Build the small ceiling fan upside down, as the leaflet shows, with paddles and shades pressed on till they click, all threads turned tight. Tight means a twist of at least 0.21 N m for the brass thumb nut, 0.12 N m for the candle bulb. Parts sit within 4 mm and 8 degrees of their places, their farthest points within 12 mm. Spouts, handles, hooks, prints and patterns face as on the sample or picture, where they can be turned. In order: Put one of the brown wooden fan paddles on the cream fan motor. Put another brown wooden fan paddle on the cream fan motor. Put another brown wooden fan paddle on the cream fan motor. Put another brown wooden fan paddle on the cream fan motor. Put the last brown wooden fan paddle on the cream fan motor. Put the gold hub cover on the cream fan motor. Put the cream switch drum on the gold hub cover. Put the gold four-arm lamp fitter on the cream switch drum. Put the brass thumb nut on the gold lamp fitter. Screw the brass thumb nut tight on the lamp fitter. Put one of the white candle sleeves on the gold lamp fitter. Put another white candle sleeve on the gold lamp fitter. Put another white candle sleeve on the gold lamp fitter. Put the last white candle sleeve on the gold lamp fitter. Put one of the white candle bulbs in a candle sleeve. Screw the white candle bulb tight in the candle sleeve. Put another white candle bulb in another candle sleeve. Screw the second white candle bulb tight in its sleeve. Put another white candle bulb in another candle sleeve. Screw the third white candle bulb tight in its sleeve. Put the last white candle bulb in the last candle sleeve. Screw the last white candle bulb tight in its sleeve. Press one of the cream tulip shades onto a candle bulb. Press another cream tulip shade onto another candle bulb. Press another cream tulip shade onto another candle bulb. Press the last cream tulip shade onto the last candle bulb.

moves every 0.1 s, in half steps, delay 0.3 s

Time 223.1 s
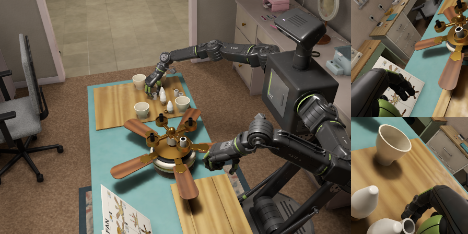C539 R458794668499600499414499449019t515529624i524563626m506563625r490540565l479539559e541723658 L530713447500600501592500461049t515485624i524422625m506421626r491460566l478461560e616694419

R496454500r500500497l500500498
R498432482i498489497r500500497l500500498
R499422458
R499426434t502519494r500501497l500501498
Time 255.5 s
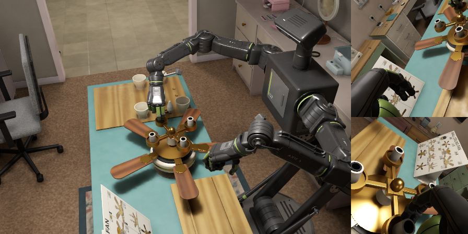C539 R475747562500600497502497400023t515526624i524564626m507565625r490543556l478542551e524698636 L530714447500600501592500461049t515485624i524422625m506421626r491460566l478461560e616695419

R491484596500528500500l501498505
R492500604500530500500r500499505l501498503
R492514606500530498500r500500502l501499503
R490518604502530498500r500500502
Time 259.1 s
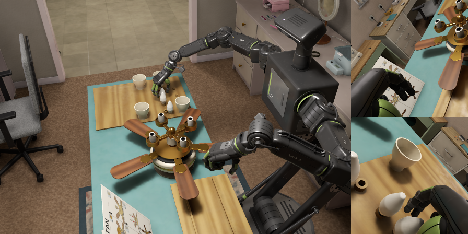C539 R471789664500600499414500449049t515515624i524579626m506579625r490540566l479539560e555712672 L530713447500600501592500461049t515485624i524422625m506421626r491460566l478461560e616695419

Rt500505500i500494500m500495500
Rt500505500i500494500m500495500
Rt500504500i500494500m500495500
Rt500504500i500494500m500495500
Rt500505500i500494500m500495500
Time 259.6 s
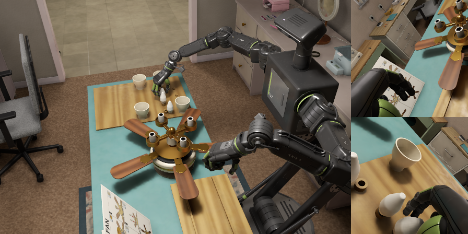C539 R471789664500600499414500449036t515521625i524571626m506572625r490540566l479539560e555712672 L530713447500600501592500461049t515485624i524422625m506421626r491460566l478461560e616695419

Rt500501500i500498500m500495500
Rt500502499i499498499m501500500
Rt501510497i499494498m500497498r500500499l500500499
Rt502519495i499491497m500494497r500500497l501500497
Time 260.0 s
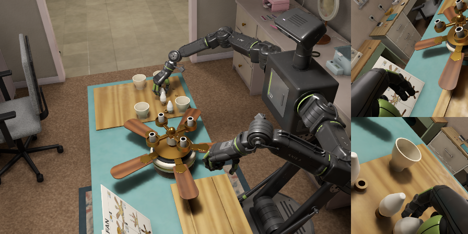C539 R471789664500600499414500449028t515523625i524566626m506567625r490540566l479539560e555712672 L530713447500600501592500461049t515485624i524422625m506421626r491460566l478461560e616695419

Rt502520495i499490497m499492497
R496488502i498490497r500500497l501500497
R496462502t502519495i498489497m500492497r500500497l501500497
R498434498t502520495r500500497
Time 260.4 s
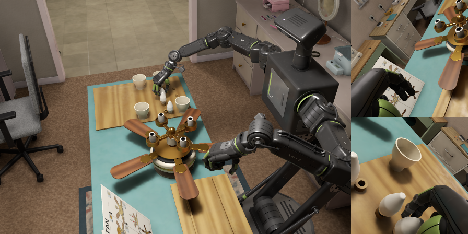C539 R471789664500600499414500449026t515525624i524565625m506567625r490540564l479539557e555712672 L530713447500600501592500461049t515485624i524422625m506421626r491460566l478461560e616695419

R499410494500498500500r500500497l500500498
R504402478500492500500m500491497r500500497l500500498
R514412449500482500500t502521494e542474521 Le516506500
R520428426500474500500t503521494i498488497r500501498l500501498
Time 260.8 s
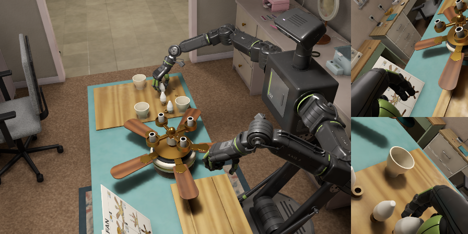C539 R471775664500600500414499449026t515525624i524565625m506567625r490540560l480539554e559707675 L530713447500600501592500461049t515485624i524422625m506421626r491460566l478461560e616695419

R526442410500470498500
R527450404500468498500
R527454404500466500500r499501499l500501499
R529458401498464500500
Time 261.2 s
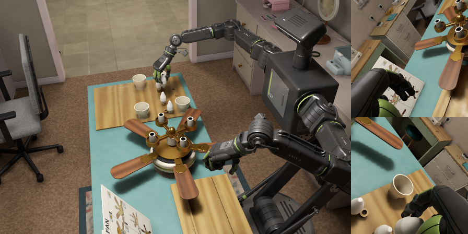C539 R476758649499600500424500435026t515525624i524565626m507567625r491541558l479540552e563703677 L530713447500600501592500461049t515485624i524422625m506421626r491460566l478461560e616695419

R529462401498466498500
R529466401500466498500r500501499l500501500e494484495
R530468399500464498500
R530468397498464500500
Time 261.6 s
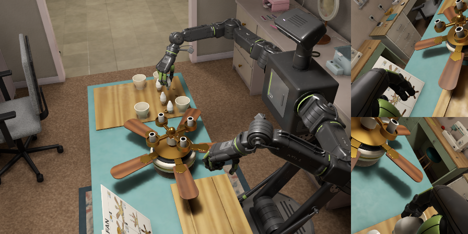C539 R482750631499600500441499419026t515525624i524565626m507567625r490541557l479541551e562702676 L530713447500600501592500461049t515485624i524422625m506421626r491460566l478461560e616695419

R532470399498464500500
R532470399498464498500
R530472399500466498500e469476474
R530472397500466500500e467472470
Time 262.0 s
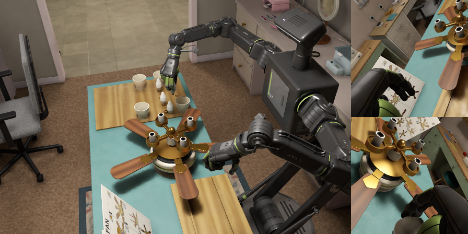C539 R489742609499600500464500407026t515525624i524565626m507567625r490542556l478542551e556698672 L530714447500600501592500461049t515485624i524422625m506421626r491460566l478461560e616695419

R530472399498464500500e464474464
R532474397498464500500
R532476397500464500500
R530480399500464498500
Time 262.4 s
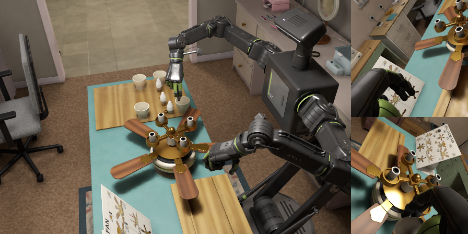C539 R497735586499600500490500400026t515525624i524565626m507567625r490542556l478542551e546693665 L530713447500600501592500461049t515485624i524422625m506421626r491460566l478461560e616695419

R530486399498466498500e459478437
R524500416498472500500e470482446
R514512445500480500500
R507516473500490500500
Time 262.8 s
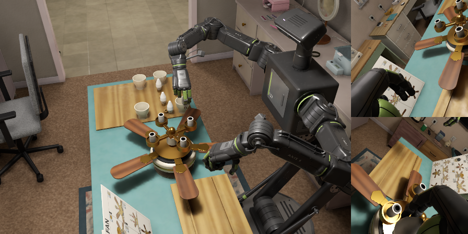C539 R505729561500600500521500402026t515525624i524565626m507567625r490542556l478542551e532688647 L530713447500600501592500461049t515485624i524422625m506421626r491460566l478461560e616695419

R501508490498496500500
hold
hold
hold
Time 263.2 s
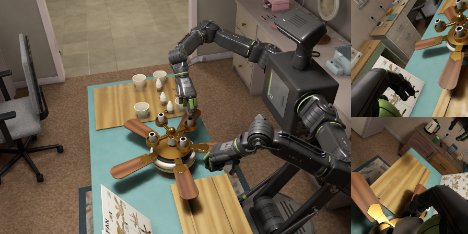C539 R508731553500600501530501405026t515525624i524565626m507567625r490542556l478542551e528688641 L530714447500600501592500461049t515485624i524422625m506421626r491460566l478461560e616695419

R496508502500500496500
R496514504503500494500
R496518504
R494518501
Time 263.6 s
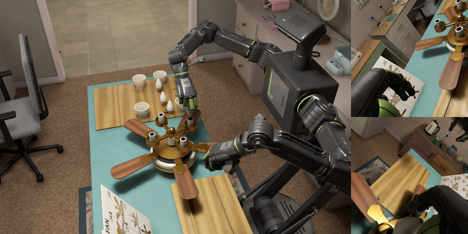C539 R508731553500600500530500405026t515525624i524565626m507567625r490542556l478542551e528688640 L530714447500600501592500461049t515485624i524422625m506421626r491460566l478461560e616695419

R496516502
R496514502
hold
hold
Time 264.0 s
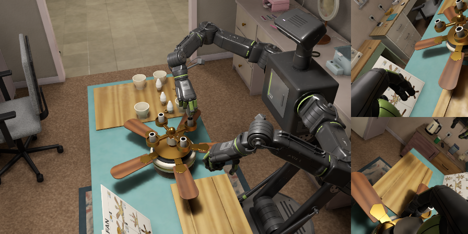C539 R508735553502600501530500405026t515525624i524565626m507567625r490542556l478542551e528690640 L530714447500600501592500461049t515485624i524422625m506421626r491460566l478461560e616695419

hold
R496506502500542500500
R494506501500584500500e543448551
R496506504500592500500
R496506502500582500500e539434525
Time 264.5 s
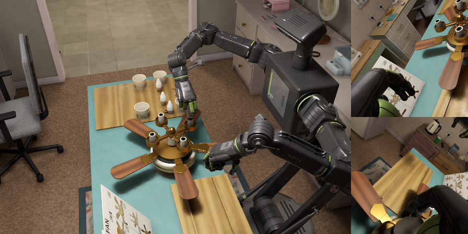C539 R508735553502600501527501404026t515525624i524565626m507567625r490542556l478542551e529690642 L530714447500600501592500461049t515485624i524422625m506421626r491460566l478461560e616695419

R496506502498576500500
R496506502498572500500t504521494i498488496m499491497r500501499
R496506502500572498500
R496506502500574498500e506466481
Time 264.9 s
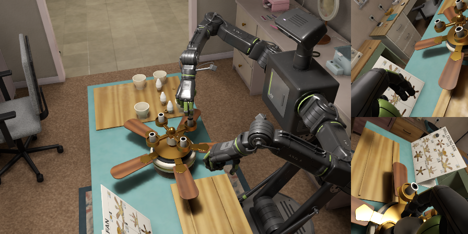C539 R508735553502600499464500407026t515525624i524565626m507567625r490542556l478542551e536677646 L531714447500600501592500461049t515485624i524422625m506421626r491460566l478461560e616695419

R496506502500580500500
R496506502500586500500
R496506502502596500500e493450423
R496506502502604500500
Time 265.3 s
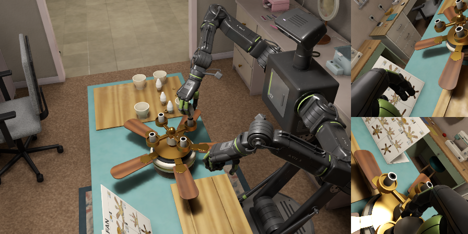C539 R508736553502600497421500439025t515525624i525565626m506566625r490543556l478542551e536669641 L530714447500600501592500461049t515485624i524422625m506421626r491460566l478461560e616695419

R496506502500608500500e496454393
R496506502500608500500
R496506502502608500500e501476398
R496506502502608500500
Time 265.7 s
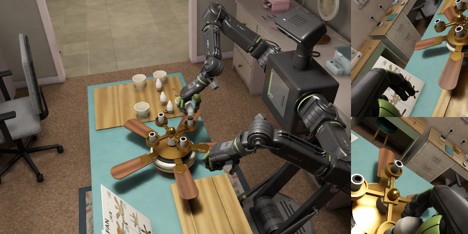C539 R508736553500600496400500507025t515525624i525565626m506566625r490543556l478542551e533661622 L530714447500600501592500461049t515485624i524422625m506421626r491460566l478461560e616695419

R496506502500608500500
R496506502500610500500e498508431
R496504500500582500500
R496504500500538500500
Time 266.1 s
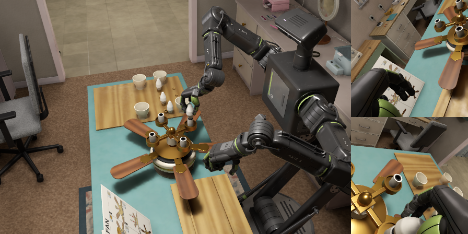C539 R508736553497600497435500576025t515525624i525565626m506566625r490543556l478542551e532661602 L531714447500600501592500461049t515485624i524422625m506421626r491460566l478461560e616695419

hold
hold
Rt504520494
R496506500500496498500t502510498i499495499m500496499
